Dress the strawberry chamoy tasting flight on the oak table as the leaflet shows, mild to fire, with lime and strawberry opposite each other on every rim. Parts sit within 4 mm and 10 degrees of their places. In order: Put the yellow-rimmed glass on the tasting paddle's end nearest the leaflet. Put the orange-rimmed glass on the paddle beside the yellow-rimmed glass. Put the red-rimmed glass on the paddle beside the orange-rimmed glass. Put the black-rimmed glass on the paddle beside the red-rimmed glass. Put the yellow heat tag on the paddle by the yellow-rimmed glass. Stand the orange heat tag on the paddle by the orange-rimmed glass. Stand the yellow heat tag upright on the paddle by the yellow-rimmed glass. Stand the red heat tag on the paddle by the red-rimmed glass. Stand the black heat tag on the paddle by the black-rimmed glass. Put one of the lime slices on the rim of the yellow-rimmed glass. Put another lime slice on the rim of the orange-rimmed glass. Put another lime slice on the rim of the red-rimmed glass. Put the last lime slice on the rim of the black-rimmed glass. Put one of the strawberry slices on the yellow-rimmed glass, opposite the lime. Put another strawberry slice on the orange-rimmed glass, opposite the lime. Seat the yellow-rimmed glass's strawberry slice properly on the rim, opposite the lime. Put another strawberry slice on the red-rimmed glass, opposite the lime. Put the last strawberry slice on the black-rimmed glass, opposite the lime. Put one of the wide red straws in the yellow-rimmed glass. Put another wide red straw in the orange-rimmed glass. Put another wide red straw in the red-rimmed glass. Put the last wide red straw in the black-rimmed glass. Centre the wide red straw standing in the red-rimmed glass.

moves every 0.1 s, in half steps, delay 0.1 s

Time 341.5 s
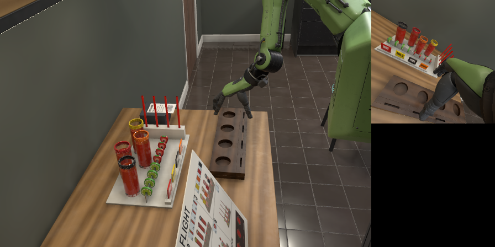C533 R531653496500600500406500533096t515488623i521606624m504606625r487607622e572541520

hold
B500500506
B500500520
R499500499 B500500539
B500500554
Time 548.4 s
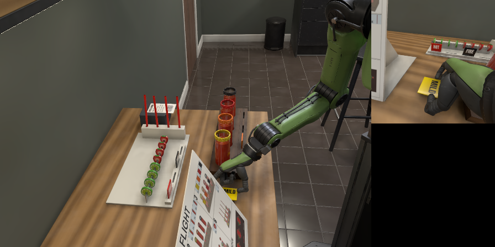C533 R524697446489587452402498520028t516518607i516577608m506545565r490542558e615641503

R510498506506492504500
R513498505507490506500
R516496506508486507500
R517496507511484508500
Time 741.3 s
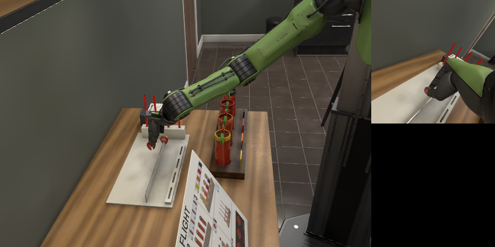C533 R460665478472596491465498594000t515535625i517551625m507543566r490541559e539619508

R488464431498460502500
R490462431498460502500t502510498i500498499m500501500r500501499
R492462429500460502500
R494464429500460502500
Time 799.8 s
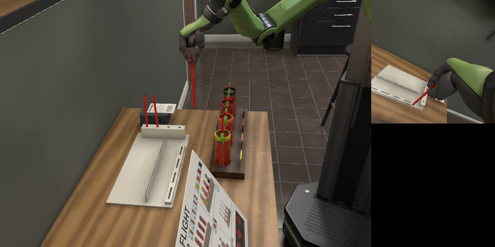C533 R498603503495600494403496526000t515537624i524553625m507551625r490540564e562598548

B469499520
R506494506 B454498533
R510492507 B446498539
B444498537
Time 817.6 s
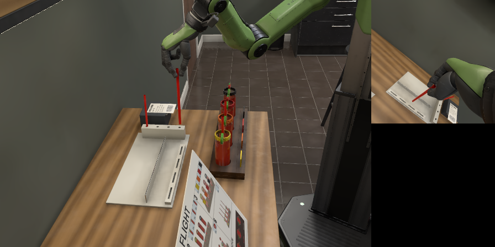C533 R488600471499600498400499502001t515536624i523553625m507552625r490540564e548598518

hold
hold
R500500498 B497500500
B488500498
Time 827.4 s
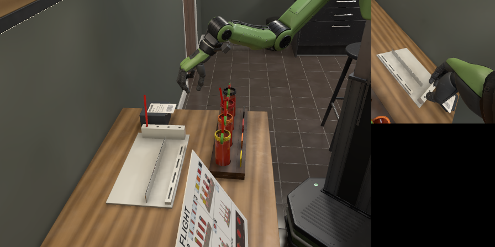C533 R490637518500600500401500486024t515527625i523566625m507566625r490540566e572610560

B567497451
B563497454
B557498459
B548498465
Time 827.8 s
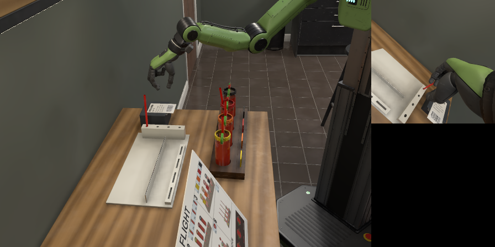C533 R467637527500600500400500499024t515527625i523566625m507566625r490540566e556610559

B539499473
R505496502 B528499480
B516499489
R506496499
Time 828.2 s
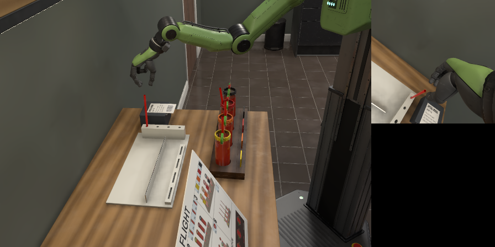C533 R452637535500600500400500507024t515527625i523566625m507566625r490540566e543610559

hold
R504496500
hold
hold
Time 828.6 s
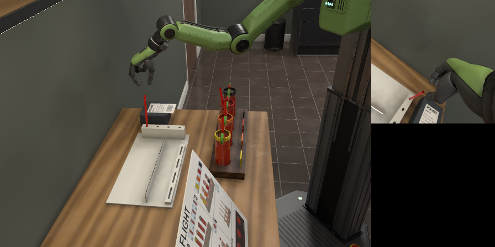C533 R452637536500600500400500508024t515527625i523566625m507566625r490540566e542610559

R495518496500498500500 B500500500
R495536491500496500500
R498554492500496500500
R499562494500496500500
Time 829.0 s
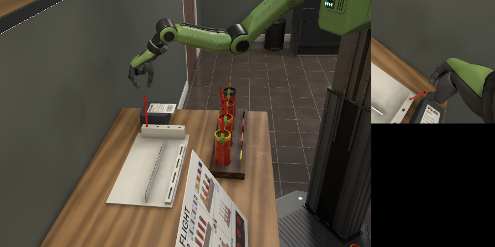C533 R451640535500600500400500506024t515527625i523566625m507566625r490540566e543610558

R498562496500496500500
R499550498
R500528500500498500500
hold
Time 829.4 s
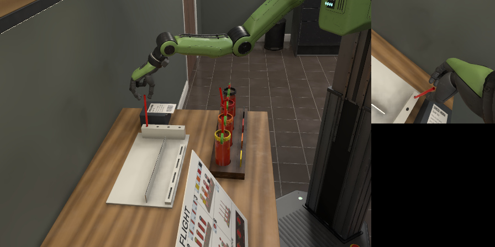C533 R450652534500600500400500504024t515527625i523566625m507566625r490540566e544612558

hold
hold
Rt500506500i500496500m500496500
Ri500495500m500495500
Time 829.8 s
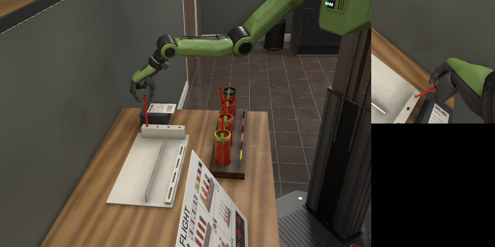C533 R451653534500600500400500503024t515527625i523566625m507566625r490540566e544612558

Rt500506500
Rt500505500i500495500m500495500
Rt500505500i500495500m500495500
Rt500505500i500495500m500495500
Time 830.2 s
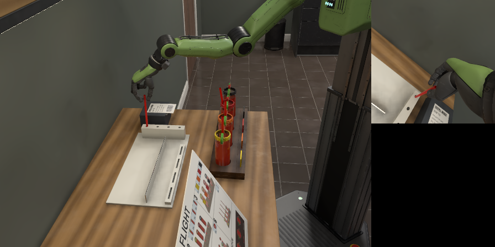C533 R451653534500600500400500503008t515536625i524559625m507559625r490540566e545612558

Rt500505500i500495500m500495500
Rt500505500i500495500m500495500
Rt499500500i500495500m499500500
Rt499503499i500500499m499499499
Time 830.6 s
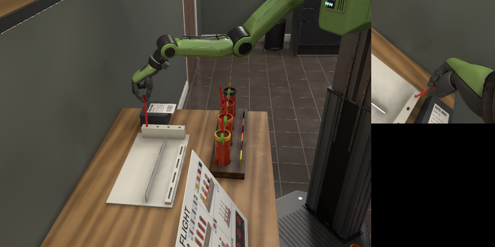C533 R451653534500600500400500503001t516539625i524554626m507556626r490540566e545612558

Rr500500499
Rt500505499i500501500m500497499
Rt500504499
Rr500500499
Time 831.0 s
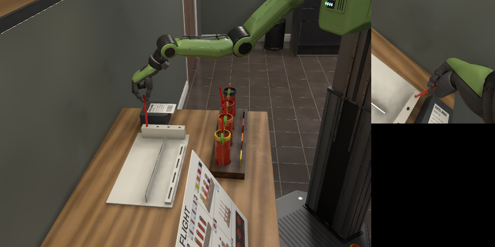C533 R451653534500600500400500503000t515540625i524554625m506556626r490540565e544612558

hold
R500498500
R500484500
R500466500500502500500
R500448500
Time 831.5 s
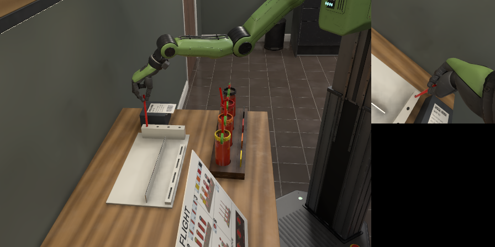C533 R451651534500600500400500503000t516540625i524553626m506556626r490540564e544611558

R500438500500504500500
R500438500
R500448500
R500472500
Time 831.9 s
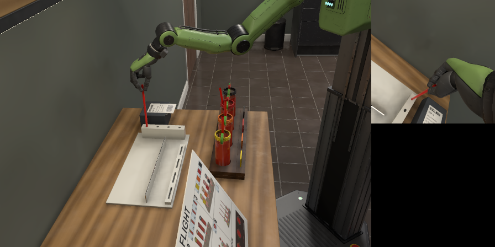C533 R451641534500600500400500505000t516540625i524553626m506556626r490540564e543610558

R500490500
hold
hold
R512480493500498500500
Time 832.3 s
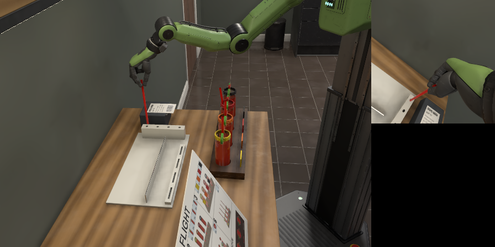C533 R451637534500600500400500506000t516540625i524553626m506556626r490540564e542609558

R525460487502496499500
R538440482504492498500
R548430479504490498500
R558418476504488500500
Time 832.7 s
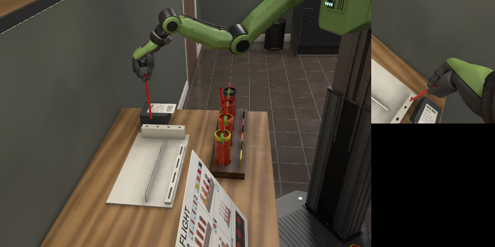C533 R456628532500600502400500502000t516540625i524553626m506556626r490540564e542610557

R564414475503488501500
R563416478502488499500
R559424480502490499500
R551438485502490499500
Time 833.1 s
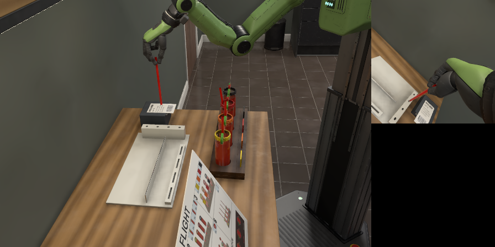C533 R469611527499600504400499494000t516540625i524553626m506556626r490540564e543610555

R539452488502492499500
R521474493
R507490496
hold
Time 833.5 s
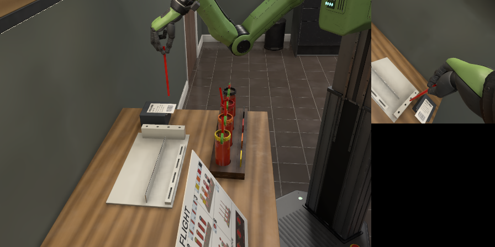C533 R475603526499600504401500489000t516540625i524553626m506556626r490540564e542609552

hold
B500500499
B500500492
B500500479
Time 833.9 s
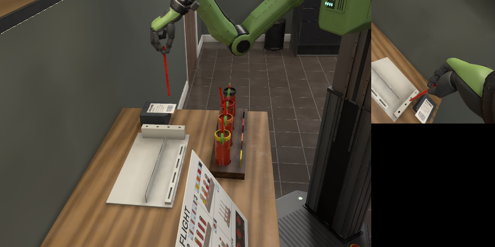C533 R475603526499600504401500490000t516540625i524553626m506556626r490540564e542608553

R501500502 B500500464
B500500450
R500500504 B500500438
R502500503 B500500429
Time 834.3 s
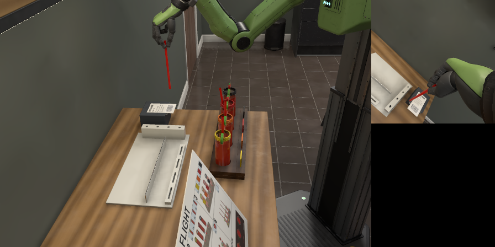C533 R476603544500600505400500501000t516540625i524553626m506556626r490540564e544608561

B500500425
B500500423
B500500425
R500500500 B500500430
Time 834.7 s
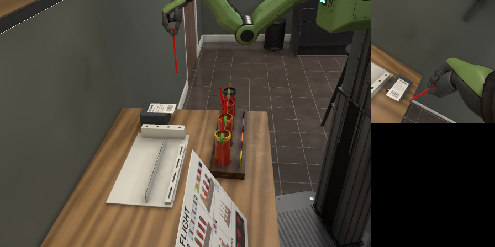C533 R483603579501600505402500522000t516540625i524553626m506556626r490540564e553609580

B500500440
B500500451
R500498497 B500500464
B500500479
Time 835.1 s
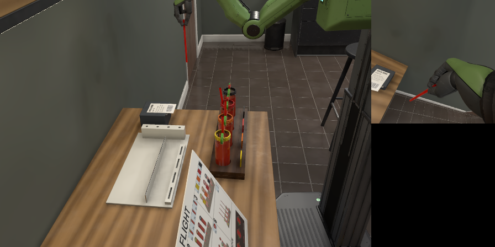C533 R493603604502600504407500538000t516540625i524553626m506556626r490540564e563609595

R498500496 B497500495
B488500510
B475499524
R507496497 B461499535
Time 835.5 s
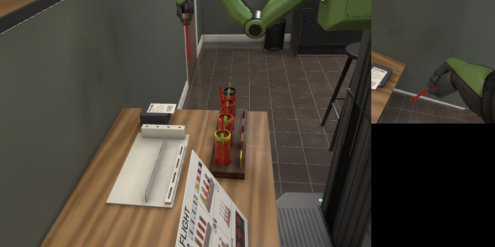C533 R495604605502600504408500538000t516540625i524553626m506556626r490540564e566608597

B449498544
R510494497 B441497550
B436497556
B435497555
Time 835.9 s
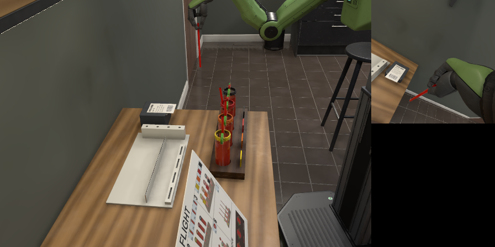C533 R509603584501600504403500525000t516540625i524553626m506556626r490540564e578608587

R499500501500500500500 B437497554
B443497550
B452498542
B464499531
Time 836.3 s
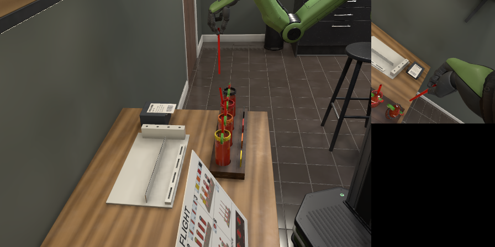C533 R528603564500600504401500510000t516540625i524553626m506556626r490540564e596608577

R493504501 B478499519
hold
R490506500
hold
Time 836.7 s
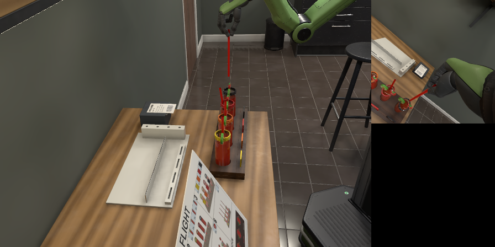C533 R534603559500600504400500506000t516540625i524553626m506556626r490540564e604608574

hold
hold
R506496501
hold
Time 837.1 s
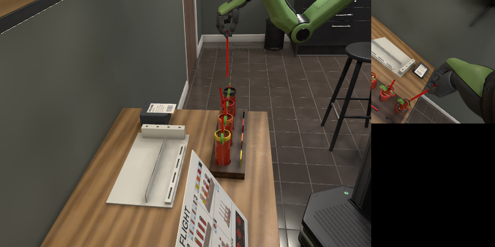C533 R533603559500600504400500506000t516540625i524553626m506556626r490540564e603608575

hold
hold
hold
R502512499
